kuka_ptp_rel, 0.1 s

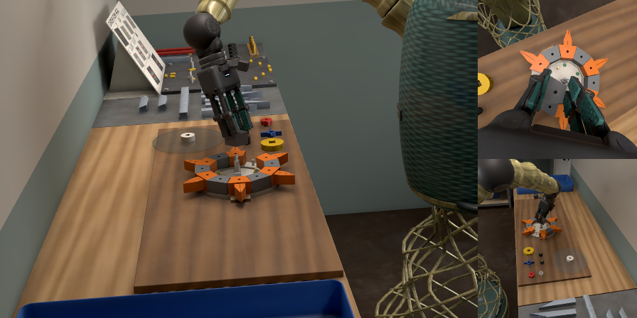R joints 133 17 50 108 -26 -57 -93, 588 83 144, -30 24 -92, 59 81 2, 34. Torso joints 553. Camera 440 1735 704, 8 -93 -36, -100 -6 -6

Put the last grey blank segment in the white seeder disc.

PTP_REL {A1 -0.30, A2 0.61, A3 -0.23, A4 1.32, A5 -1.09, A6 -0.27, A7 -1.79}
GRIP(0.3)
